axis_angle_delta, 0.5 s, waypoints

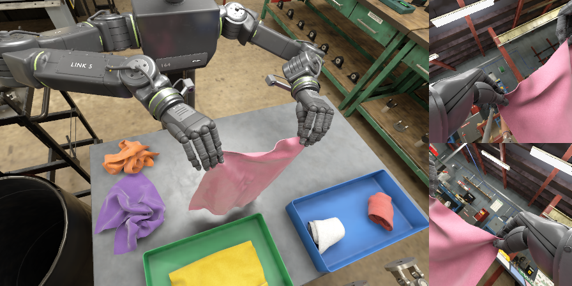R 638 -62 1233, 65 28 -70, 64 29 71, 0, tips 13 35 104, 18 43 106, 2 38 105, -11 39 102, -24 40 91. L 630 148 1198, 68 -38 -63, -65 9 -76, 0, tips 12 -32 106, 17 -44 106, 3 -42 107, -11 -38 102, -23 -40 92. Base. Camera 802 -150 1563, -50 24 -83, 33 94 8

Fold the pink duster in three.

right position: 0.5 -0.8 -0.7; rotation: 0.23 -0.68 0.70 0.7; thumb: 0.2 1.6 -0.7; index: -0.2 -1.1 -0.4; middle: 0.1 -0.4 -0.2; ring: 0.0 0.0 0.0; little: 0.0 0.0 0.0
left position: 1.3 0.1 2.9; rotation: 0.94 -0.02 -0.34 12.2; thumb: 0.2 -2.6 -0.9; index: 0.0 1.2 -0.5; middle: 0.0 0.8 -0.5; ring: 0.0 0.0 0.0; little: 0.0 0.0 0.0
